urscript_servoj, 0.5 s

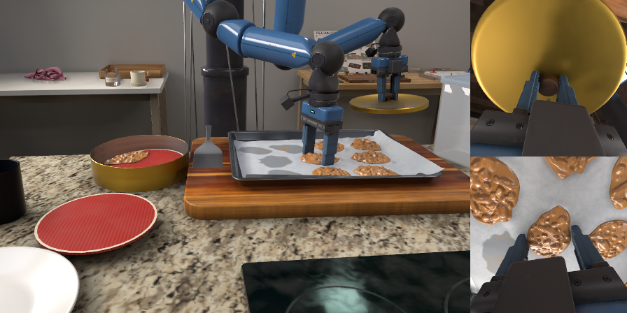R joints -45 40 44 0 -84 -65, 488 187 46, 0 0 -100, 94 33 0, 69. L joints 69 -11 127 0 -110 -65, 185 489 115, 3 10 -99, 7 -99 -9, 30. Torso joints 845. Base. Camera 1324 -80 369, -93 8 -36, 8 100 0
servoj([-0.7790, 0.6990, 0.7596, -0.0014, -1.4591, -1.1271]) # right
rq_move(68) # right
servoj([1.2008, -0.1873, 2.2116, -0.0039, -1.9232, -1.1338]) # left
rq_move(172) # left
set_torso([0.845])
set_base([0.000, 0.000, 0.0000])

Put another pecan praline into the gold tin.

servoj([-0.7756, 0.6699, 0.8724, -0.0014, -1.5423, -1.1305]) # right
rq_move(78) # right
servoj([1.2019, -0.1882, 2.2145, -0.0035, -1.9246, -1.1347]) # left
rq_move(255) # left
set_base([0.000, 0.000, 0.0001])
